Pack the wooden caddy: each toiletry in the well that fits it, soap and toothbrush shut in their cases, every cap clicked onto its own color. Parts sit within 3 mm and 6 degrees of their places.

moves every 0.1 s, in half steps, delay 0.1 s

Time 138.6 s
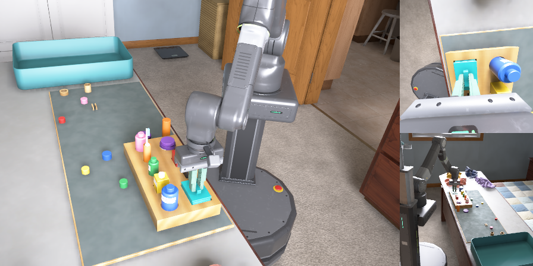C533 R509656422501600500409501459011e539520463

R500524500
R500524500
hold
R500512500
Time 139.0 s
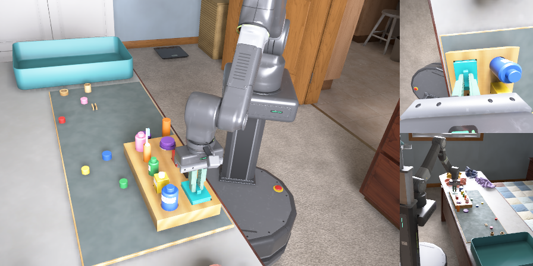C533 R509656422501600500409500459011e539520463

R499502502
R499500502
hold
hold
R500500500500500500513
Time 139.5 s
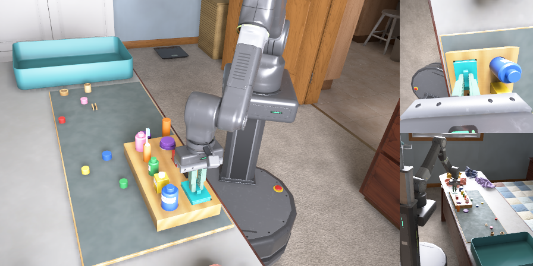C533 R509656422501600500409501459011e539520463

hold
hold
hold
hold
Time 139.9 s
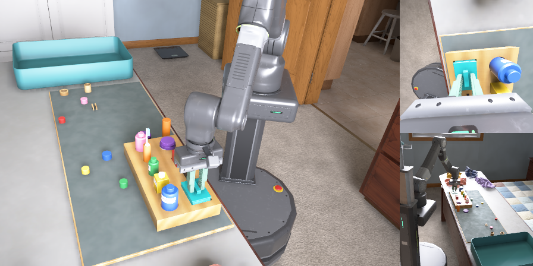C533 R509656422501600500409501459024e539520463

hold
R500488503
R500468503
R501442506499506502500
R499416512499514502500
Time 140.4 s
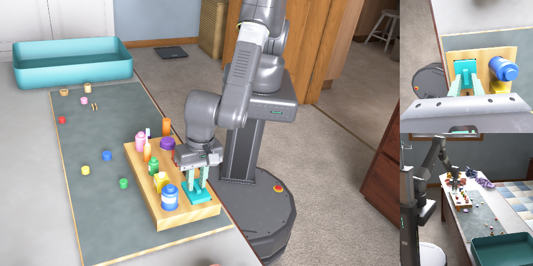C533 R509653422501600500409501459024e539518464

R491412533500518500504
R482428560500520500500
R474458582500522500510
R469486596500524500500
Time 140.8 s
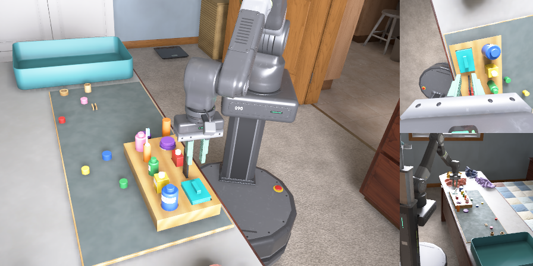C533 R506635432500600499404500473030e541503480

R467506602500526500506
R467514602500526500500
R468516600502526501503
R468514600502526501500
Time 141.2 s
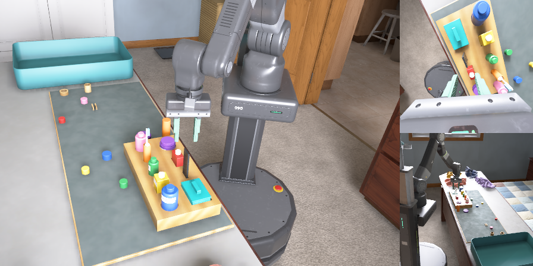C533 R499637453500600499400500492043e535500489

R467514602500524500500
R467516602500524500500
R467516602502524501500
R468516600502522501500
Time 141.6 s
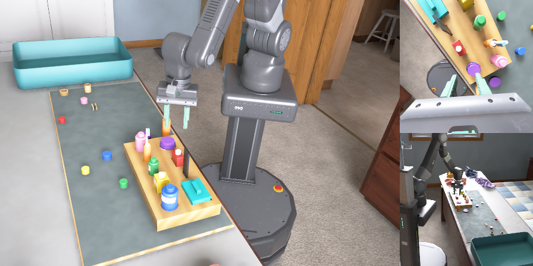C533 R491640475500600499401500511043e526499496

R472516591500518500500
R477518574500516500500
R485516553502510501500
R492514531
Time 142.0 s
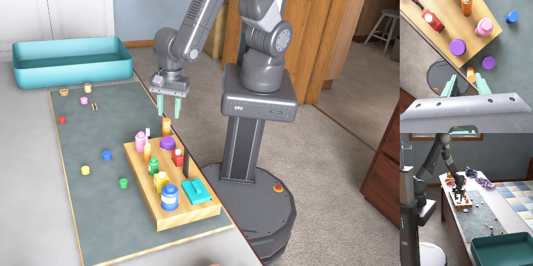C533 R485644494500600499403501524043e518500502

R497510515
R498508506
R500504503
hold
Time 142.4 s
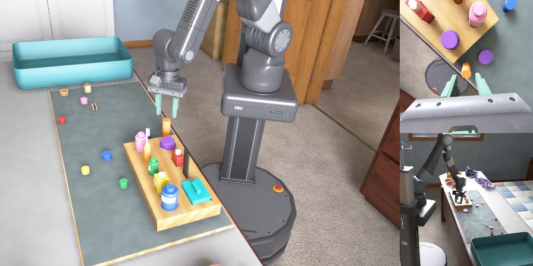C533 R484646497500600500403500525043e516501502

hold
hold
R502512501
R502524504
R503534502
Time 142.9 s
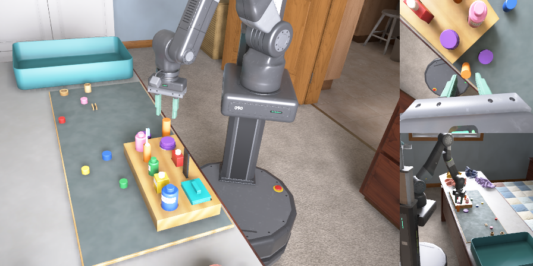C533 R484648497500600500403500525043e514503500

R502538501
R500534500
R502522501
R502510501
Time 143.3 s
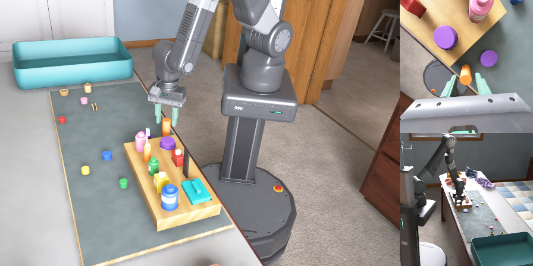C533 R484656497500600500403500525043e509508496

hold
hold
R503498500500500500472
hold
hold
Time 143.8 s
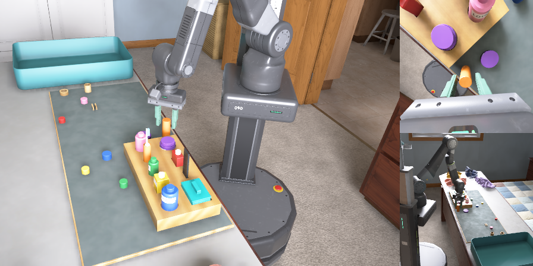C533 R484657497500600500403500525043e508509496

hold
hold
hold
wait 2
R502474501500502500500
